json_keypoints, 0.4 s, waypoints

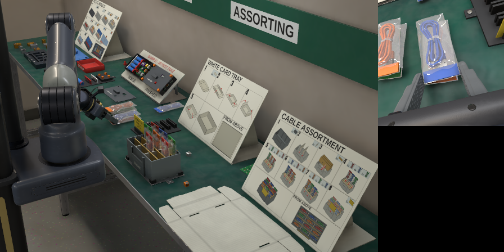R 400 447 30, 74 6 -67, 8 -100 0, 55. Base. Camera -359 -1503 1000, 45 78 -44, 86 -51 0
{"arm": {"points": [311.3, 440.4, 109.9, 397.1, 485.0, 29.5, 403.1, 409.7, 29.6]}, "base": [0.0, 0.0, 0.000]}

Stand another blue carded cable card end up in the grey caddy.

{"arm": {"points": [329.6, 402.6, 265.2, 380.5, 444.4, 158.6, 381.3, 371.9, 155.2]}, "base": [0.0, -0.1, 0.000]}
